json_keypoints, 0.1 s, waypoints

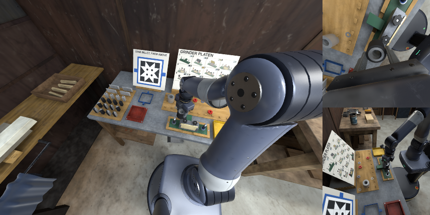R 399 129 150, 0 -1 -100, -73 -68 0, 54. Base. Camera 12 170 703, 57 13 -81, 22 -97 0
{"arm": {"points": [398.4, 130.2, 269.7, 425.6, 154.4, 149.5, 371.7, 104.0, 149.8]}, "base": [0.0, 0.0, 0.000]}

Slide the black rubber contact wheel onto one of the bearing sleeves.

{"arm": {"points": [384.3, 158.5, 270.2, 409.8, 179.9, 150.2, 358.7, 136.8, 150.3]}, "base": [0.1, 0.0, 0.000]}
